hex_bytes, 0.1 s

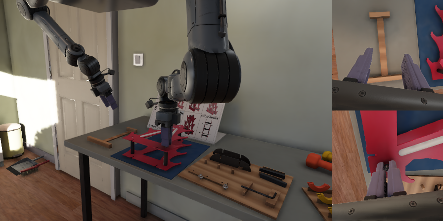R 13 300 740, 0 100 0, 44 0 90, 8. L -259 225 1003, 35 89 31, 67 0 -74, 53. Base. Camera 400, 1 24 97, 100 -4 0

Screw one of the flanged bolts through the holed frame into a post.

7FF80080080480BA9AFF88008008008008008006E5800800800
